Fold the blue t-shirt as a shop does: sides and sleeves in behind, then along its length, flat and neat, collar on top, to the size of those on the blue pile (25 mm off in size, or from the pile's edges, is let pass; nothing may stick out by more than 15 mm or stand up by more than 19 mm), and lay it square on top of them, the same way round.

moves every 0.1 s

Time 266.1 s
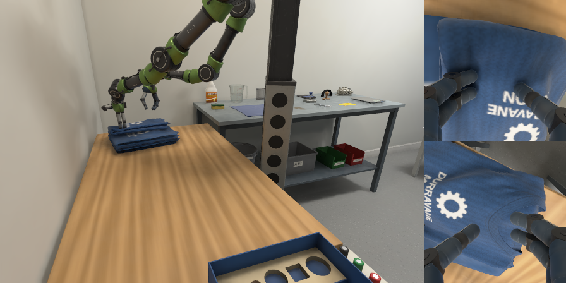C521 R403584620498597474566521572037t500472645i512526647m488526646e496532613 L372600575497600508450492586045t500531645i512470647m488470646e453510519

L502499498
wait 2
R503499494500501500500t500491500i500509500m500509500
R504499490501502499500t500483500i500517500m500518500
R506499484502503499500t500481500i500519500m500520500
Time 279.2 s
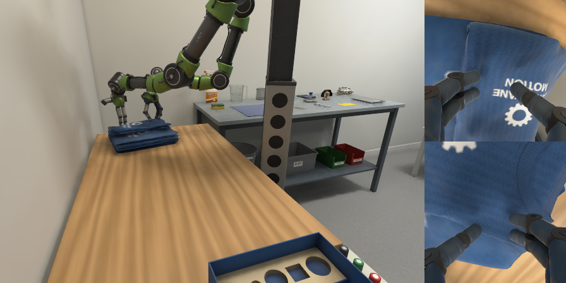C521 R417590583505600501556497583034t500474645i512525646m488525646e511540595 L377590567495599514447486584036t500527645i512474647m488474647e467526509

R504497497504476501500m500501500 L510501482
R505497497504476501500 L510502481503499501500
R505497497504476501500 L510502482
R506498496503476501500 L511502483502499500500
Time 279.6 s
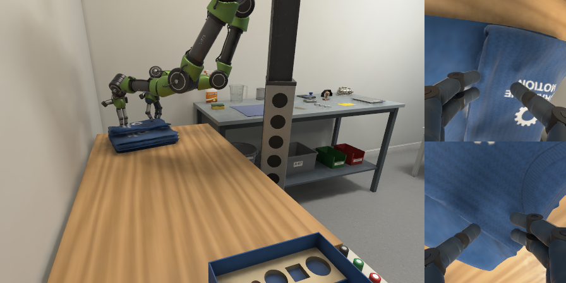C521 R418590583503600506533493594036t500473645i512526646m488526646e509539595 L380590562494598516447483583036t500527645i512474647m488474647e472530505

R506499496503476501500 L509501486502499500500
R507500495503476502500 L507501490
R507500495504476502500
R508500495504477502500 L502500498
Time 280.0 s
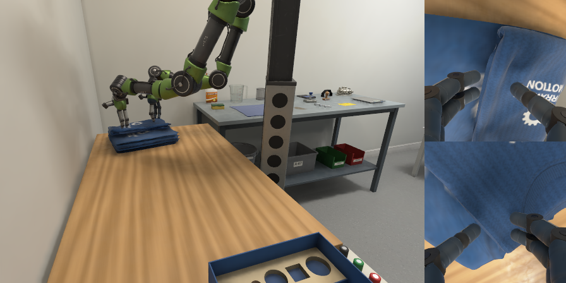C521 R420590581499599510508490599036t500473645i512526646m488526646e509539594 L382591558494598518446482582036t500527645i512474647m488474647e476532503

R508500496504477501500 L501499499
R508501496504478501500
R508501496503478501500
R508502495503479501500
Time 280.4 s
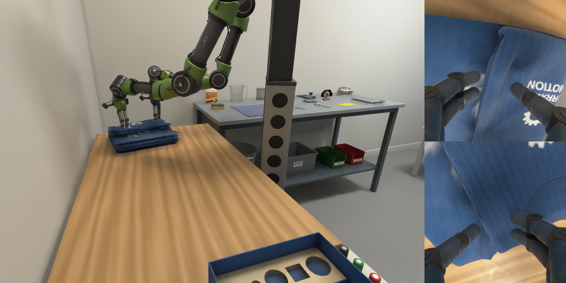C521 R422590580494599514485486598036t500473645i512526646m488526646e509539593 L382591558494598518446482582036t500527645i512474647m488474647e476532502

R508502495503480501500
R508502495503481501500
R507502496503482501500
R507501497503483501500
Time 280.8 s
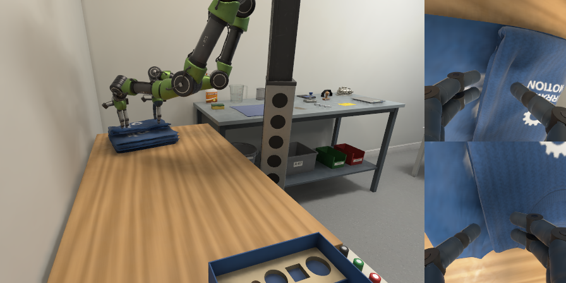C521 R424591579490598515465482592036t500473645i512526646m488526646e510539593 L382591558494598518446482582036t500527645i512474647m488474647e476532502

R506501497503485501500
R504501498502489501500
hold
hold
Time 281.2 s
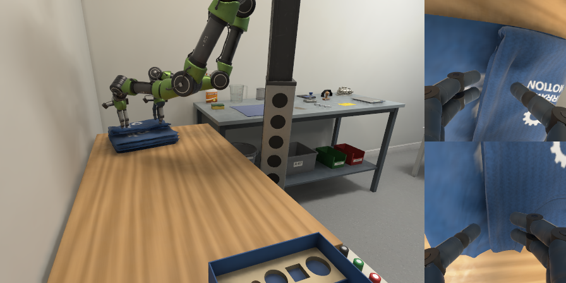C521 R425591578487598516453480586036t500473645i512526646m488526646e510539592 L382591558494598518446482582036t500527645i512474647m488474647e476532502

hold
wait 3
L500500500
hold
hold
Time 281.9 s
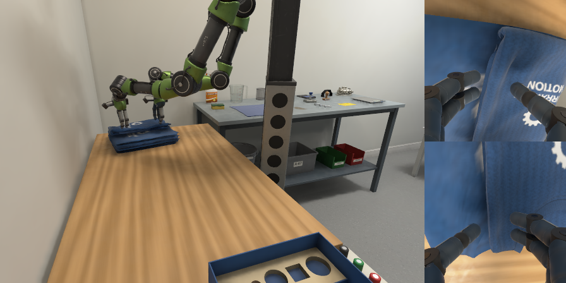C521 R425592578487598516452480586036t500473645i512526646m488526646e510539592 L382591558494598518446482582036t500527645i512474647m488474647e475532502

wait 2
R501500500 L501501500500501500500
R501502500500501500500 L501502500
R501504500500501499500 L501504500499502501500
R500506500 L500506499499502501500
